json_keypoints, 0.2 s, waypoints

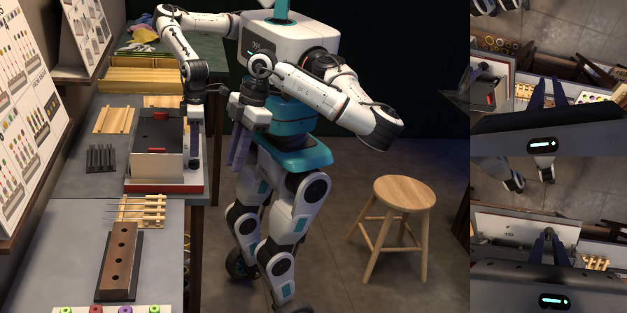R 379 67 95, -1 1 -100, 39 92 0, 21. L 398 350 212, 21 0 -98, 0 100 0, 19. Base. Camera 881 1189 806, -43 -75 -51, -88 47 7
{"right": {"points": [379.8, 66.2, 215.3, 371.1, 48.2, 95.3, 386.9, 85.8, 95.4]}, "left": {"points": [372.8, 349.5, 329.6, 398.0, 369.1, 212.3, 397.9, 329.9, 212.3]}, "base": [0.0, 0.0, 0.000]}

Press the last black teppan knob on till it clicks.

{"right": {"points": [378.0, 49.5, 253.9, 368.9, 30.9, 133.9, 384.2, 68.7, 133.8]}, "left": {"points": [372.6, 349.5, 329.7, 397.8, 369.2, 212.4, 397.7, 330.0, 212.3]}}
